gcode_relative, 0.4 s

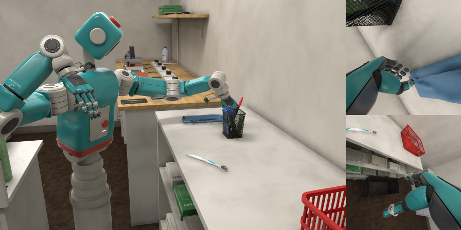R 289 -211 194, 0 0 -100, 100 0 0, 63, tips 10 -8 81, 14 69 82, 3 70 83, -8 70 80, -19 69 68. L 398 416 32, -28 56 -78, -88 17 44, 14, tips 10 -19 82, 14 -43 83, 3 -43 83, -8 -43 81, -18 -45 72. Camera 847 -656 409, -53 79 -32, 83 56 0

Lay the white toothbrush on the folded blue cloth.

T2 G91 G1 X-7.8 Y-5.2 Z25.6 A-12.5 B-7.4 C-2.7 S14.9
